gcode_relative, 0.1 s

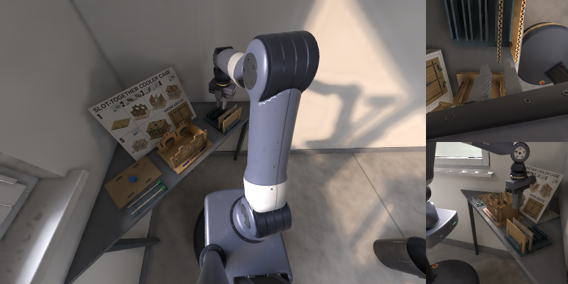R 543 82 981, -1 0 -100, -48 -88 1, 20. Base. Camera 11 150 1486, 54 -3 -84, -5 -100 0

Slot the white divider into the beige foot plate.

G91 G1 X4.4 Y-6.1 Z-2.6 A0.0 B0.0 C-3.7 S20.4
